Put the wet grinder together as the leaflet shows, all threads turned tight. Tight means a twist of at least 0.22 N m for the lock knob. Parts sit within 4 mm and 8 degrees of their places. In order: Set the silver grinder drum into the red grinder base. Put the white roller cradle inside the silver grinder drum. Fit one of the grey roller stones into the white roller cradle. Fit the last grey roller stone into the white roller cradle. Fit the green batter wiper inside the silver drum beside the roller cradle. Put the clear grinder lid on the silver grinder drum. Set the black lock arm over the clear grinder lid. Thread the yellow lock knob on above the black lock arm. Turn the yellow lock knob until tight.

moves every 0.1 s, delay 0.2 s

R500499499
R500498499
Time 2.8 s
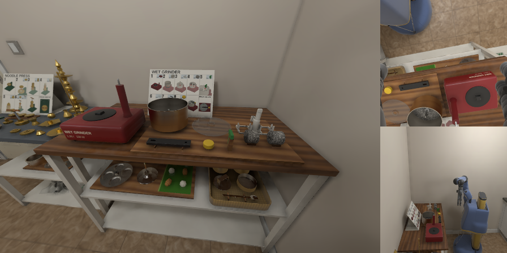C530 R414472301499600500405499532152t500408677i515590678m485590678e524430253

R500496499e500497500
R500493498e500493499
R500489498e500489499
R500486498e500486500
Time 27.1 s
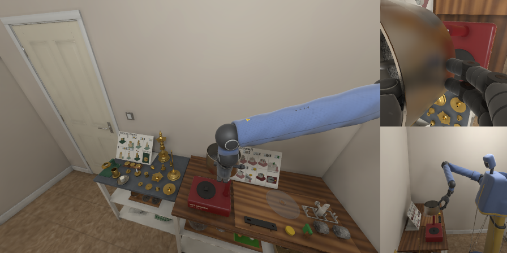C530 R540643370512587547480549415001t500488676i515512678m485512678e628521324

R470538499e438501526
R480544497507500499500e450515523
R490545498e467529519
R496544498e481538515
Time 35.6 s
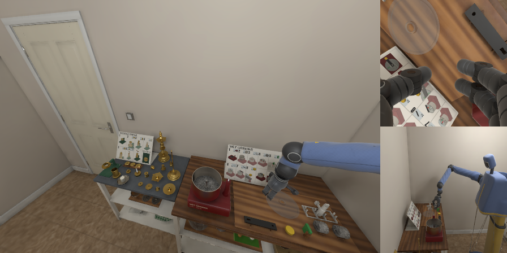C530 R620676366518596523416527453034t500471677i515528678m485528678e674543283

R556504497498513504500e514508473
R556505497497513504500e511508478
R556506497497512504500e509510482
R556505498498512504500e507508485
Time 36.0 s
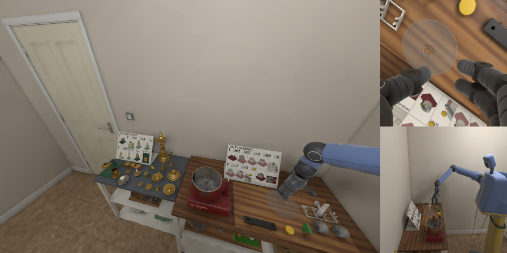C530 R647680366515598515406519471034t500471677i515528678m485528678e681546270

R556505497498513504500e505507489
R556504497498513503500
R556504497497513503500
R556505497497513504500
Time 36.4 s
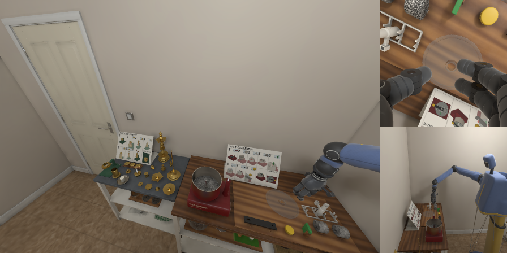C530 R671682365510599509401511488034t500471677i515528678m485528678e684548263

R556505498498513504500
R556507496498512503500e497510509
R553509497498512503500
R547513498498511503500
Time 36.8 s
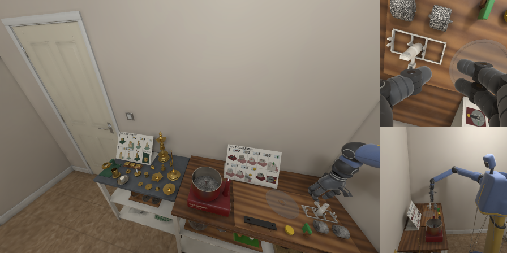C530 R695686364505600503400504506034t500471677i515528678m485528678e685552262

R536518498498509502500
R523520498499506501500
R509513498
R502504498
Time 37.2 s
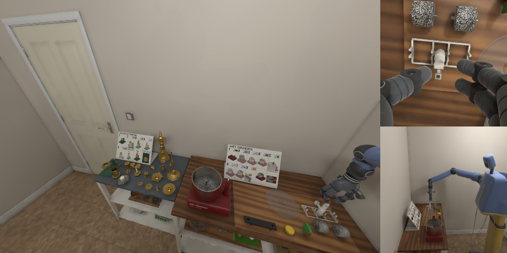C530 R714692363499600500402500520034t500471677i515528678m485528678e683557268

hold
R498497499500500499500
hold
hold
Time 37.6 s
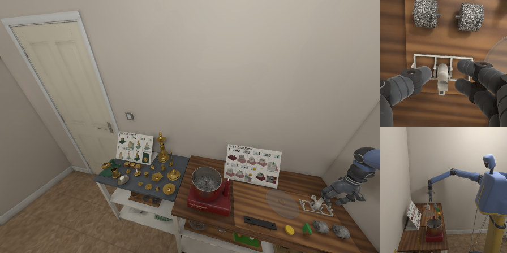C530 R715695363500600500402500522034t500471677i515528678m485528678e682560269

R502502513
R506505526
R507509538
R508513538
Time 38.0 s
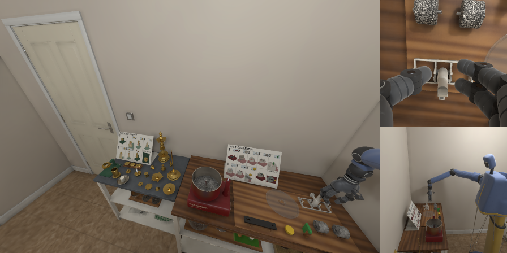C530 R716695365500600500402500522034t500471677i515528678m485528678e681561272

R505519528
R502524513501500499500
R500524501
R499519497
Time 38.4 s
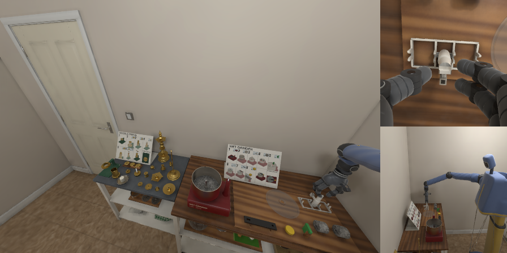C530 R720702378499600499402499522034t500471677i515528678m485528678e670570290

R499513498
R497510499
R498505500
hold
